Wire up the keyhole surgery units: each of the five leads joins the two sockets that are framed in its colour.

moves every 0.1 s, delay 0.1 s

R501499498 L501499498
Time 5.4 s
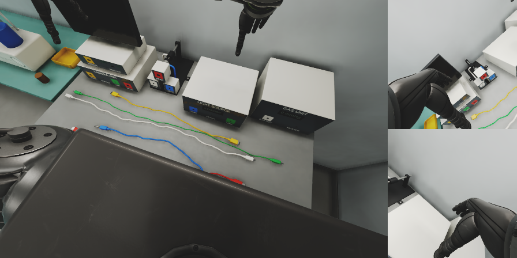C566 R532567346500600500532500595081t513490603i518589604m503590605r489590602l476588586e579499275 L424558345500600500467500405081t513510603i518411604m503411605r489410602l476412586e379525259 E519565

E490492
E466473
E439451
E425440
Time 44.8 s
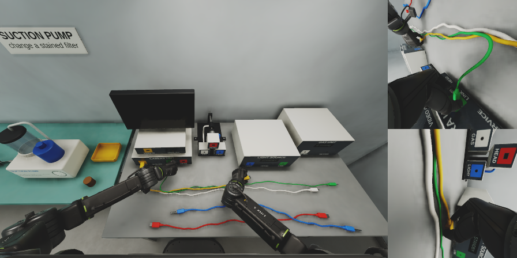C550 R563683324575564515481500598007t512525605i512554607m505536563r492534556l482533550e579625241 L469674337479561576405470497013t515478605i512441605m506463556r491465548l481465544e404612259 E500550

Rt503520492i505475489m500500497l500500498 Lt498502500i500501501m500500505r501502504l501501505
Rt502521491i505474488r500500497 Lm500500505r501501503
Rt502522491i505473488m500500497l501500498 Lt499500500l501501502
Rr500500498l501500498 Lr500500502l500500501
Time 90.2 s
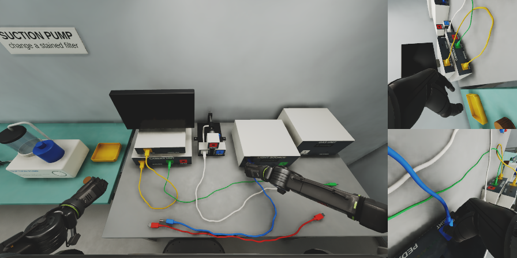C550 R571674335526561575409540499002t517530604i513553605m506538553r492536547l482535542e616592257 L408643300450564558424500435018t513482605i513439605m505464562r492466556l482467550e380574205 E500550

R500499499t501499500i500501500
R499497497t500498500i500501500
R497493491t500498500i500501500
R495487483t500497500i500501500
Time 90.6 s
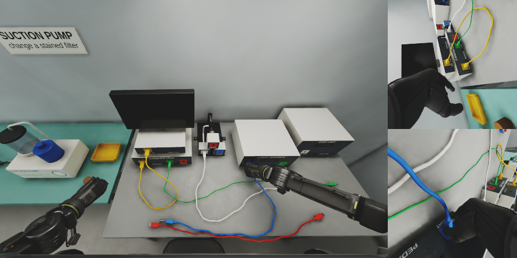C550 R571674335526561575409540499006t517528604i513556606m506538553r492536547l482535542e616592257 L408643300450564558424500435018t513482605i513439605m505464562r492466556l482467550e380574205 E500550

R492479474500501501500i500502500
R489472469500504501500t499496500m500499502r500500501l500499501
R488470469500510503500t497496500i500500499m500499506r500498505l500498504
R490471473501516504500t497497501m500498506r500499504l500499503
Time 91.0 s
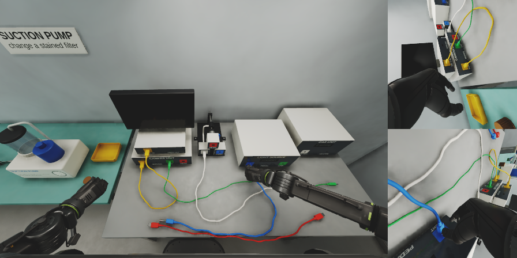C550 R568667327528561574408540501010t517524604i513557606m506537554r492536547l482535543e619589251 L408643300450564558424500435018t513482605i513439605m505464562r492466556l482467550e380574205 E500550

R494474478501521505500t497498501m500500505r500498503l501498503
R499476483502523506500m500500504r500499504l501499504
R505479487503524506500i500500501m500501503
R511482490503524506500t499500500r500501503
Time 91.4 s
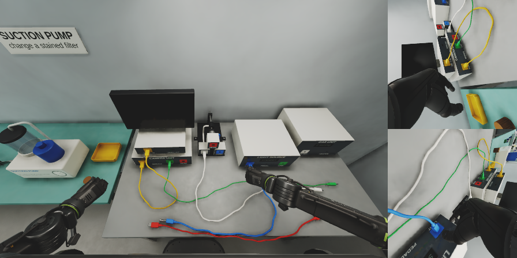C550 R567659320540562567409534522012t514522605i513557605m506536561r492533553l482532548e620589244 L408643300450564558424500435018t513482605i513439605m505464562r492466556l482467550e380574205 E500550

R515485493503524505500r500500501l500500501
R517487495503524505500r500500501
R518490496504524505500
R518491497504524505500e498504492
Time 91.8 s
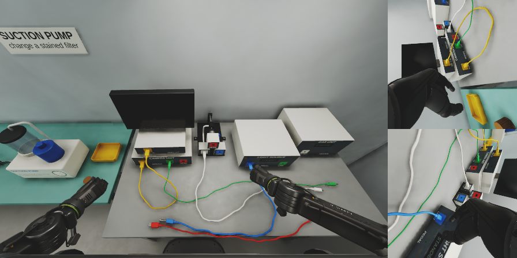C550 R572654318552563557416528547013t513522605i513557606m506537562r492534555l482532550e620589239 L408643300450564558424500435018t513482605i513439605m505464562r492466556l482467550e380574205 E500550

R518492498504523504500
R518493499505523504500
R519493500505523503500
R520494500505524503500
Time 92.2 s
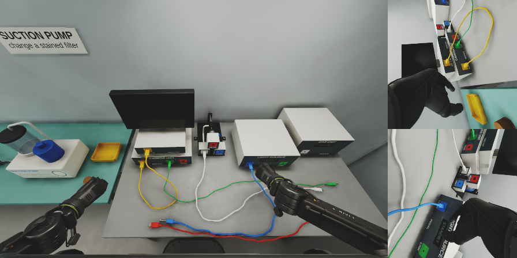C550 R578651317562564545430521568013t513522605i513557606m506537562r492534555l482532550e620591236 L408642300450564558424500435018t513482605i513439605m505464562r492466556l482467550e380574205 E500550

R520493500505524503500
R520493500505524503500
R520493500506524502500
R521493500506523502500
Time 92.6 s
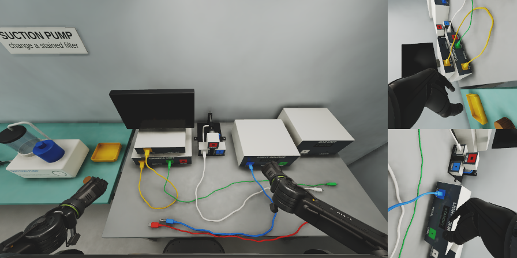C550 R585649317570565530450514585013t513522605i513557606m506537562r492534555l482532550e618594234 L408642300450564558424500435018t513482605i513439605m505464562r492466556l482467550e380574205 E500550

R522493500506523501500
R523493500506523501500
R523493500506522501500e487516496
R523492500506521501500e484519493
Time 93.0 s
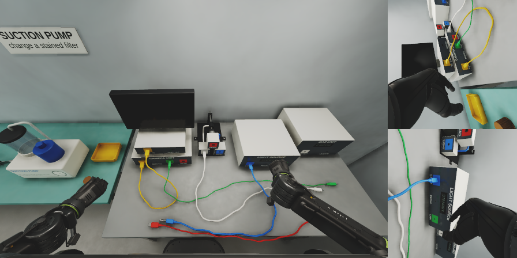C550 R592647316575565516474507596013t513522605i513557606m506537562r492534555l482532550e615598232 L408642300450564558424500435018t513482605i513439605m505464562r492466556l482467550e380574205 E500550

R523493500505519500500e482520490
R523493499504517500500e480520489
R522493499503512499500e482517489
R521494499502508499500e486513489
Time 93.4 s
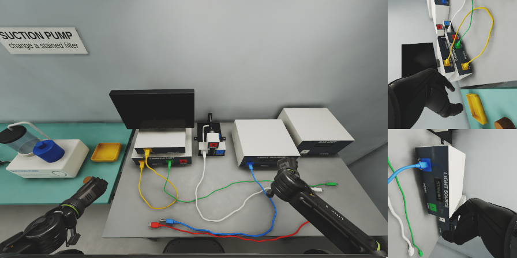C550 R600645316576565503494502600013t513522605i513557606m506537562r492534555l482532550e609604230 L408643300450564558424500435018t513482605i513439605m505464562r492466556l482467550e380574205 E500550

R515495499501505499500e491508492
hold
hold
hold
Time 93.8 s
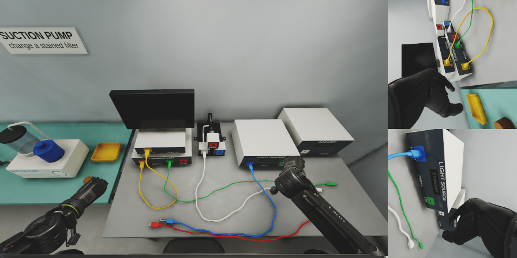C550 R605643316576564499500501600013t513522605i513557606m506537562r492534555l482532550e606608227 L408642300450564558424500435018t513482605i513439605m505464562r492466556l482467550e380574205 E500550

hold
B500497500
B500489500
B500476500
B500464501
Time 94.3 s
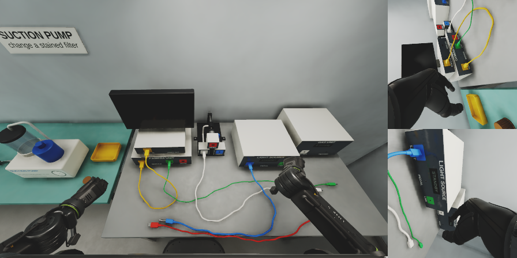C550 R605643316577564499500501600013t513522605i513557606m506537562r492534555l482532550e607608227 L409643300450564558424500435018t513482605i513439605m505464562r492466556l482467550e382574205 E500550

B500454501
B500446501
B500440501
B500438501
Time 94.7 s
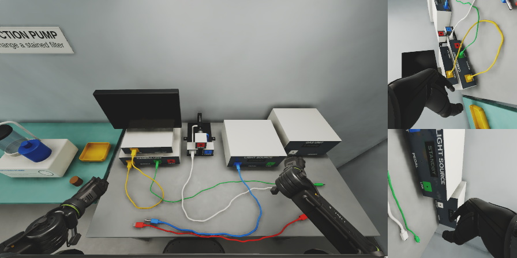C550 R605643316577564499500501600013t513522605i513557606m506537562r492534555l482532550e607607227 L409642300450564558424500435018t513482605i513439605m505464562r492466556l482467550e381574206 E500550

B500439501
B500442501
B500448501
B500457501
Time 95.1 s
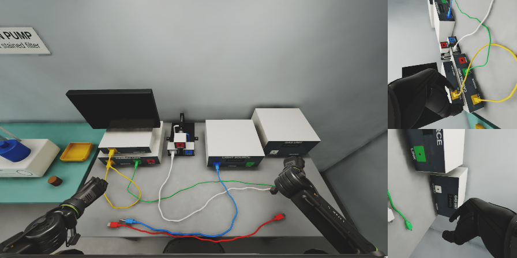C550 R604643316577564499500501600013t513522605i513557606m506537562r492534555l482532550e605608227 L408642300450564558424500435018t513482605i513439605m505464562r492466556l482467550e379574205 E500550

B500467501
B500479500
B500491500
hold
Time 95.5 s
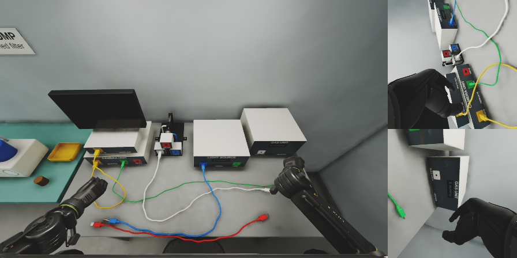C550 R604644316576565499500501600013t513522605i513557606m506537562r492534555l482532550e603608227 L407642300450564558424499435018t513482605i513439605m505464562r492466556l482467550e378574205 E500550

hold
hold
hold
hold
